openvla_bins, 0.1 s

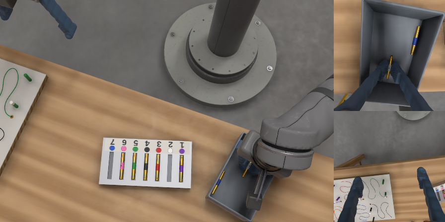R -258 -182 724, -1 29 96, 96 29 -8, 124. L 184 121 803, -1 29 96, -85 -50 14, 6. Camera 1618, 1 -29 -96

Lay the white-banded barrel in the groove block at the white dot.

128 128 128 128 128 128 255 128 128 128 128 127 128 16
